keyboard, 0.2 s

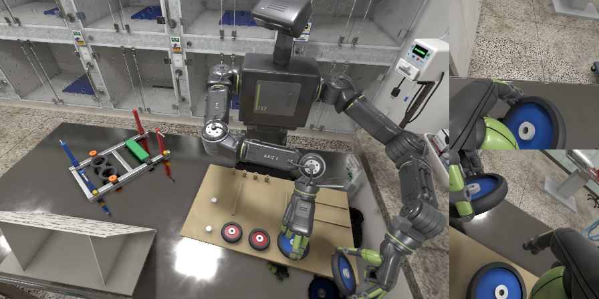R 220 645 310, 0 100 -1, -32 -1 -95, 96, tips 15 -12 123, 23 103 125, 6 106 125, -10 40 66, -21 39 60. L 318 631 206, -69 70 18, -5 -29 95, 94, tips 15 8 124, 24 -100 125, 6 -100 125, -10 -43 55, -22 -42 51. Base. Camera 725, 1 69 73, 100 -1 0

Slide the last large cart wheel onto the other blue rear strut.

R> f3 w1 L> x15
